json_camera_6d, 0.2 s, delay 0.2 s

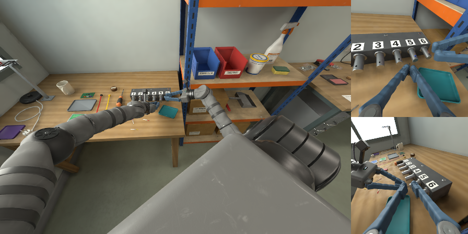R -56 -138 798, -90 0 44, 29 -74 61, 12. L -132 -91 827, 28 -22 93, 94 26 -22, 2. Camera 621, 0 -63 -78
{"right": {"position": [-0.056, -0.138, 0.798], "rotation": [-0.325, -0.673, -0.664, 0.291, -0.739, 0.607], "gripper": 0.012}, "left": {"position": [-0.132, -0.091, 0.827], "rotation": [0.195, -0.939, -0.284, 0.939, 0.262, -0.222], "gripper": 0.002}}

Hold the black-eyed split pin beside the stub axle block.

{"right": {"position": [-0.066, -0.138, 0.810], "rotation": [-0.326, -0.673, -0.664, 0.294, -0.739, 0.606], "gripper": 0.012}, "left": {"position": [-0.122, -0.089, 0.846], "rotation": [0.197, -0.939, -0.283, 0.940, 0.262, -0.217], "gripper": 0.000}}
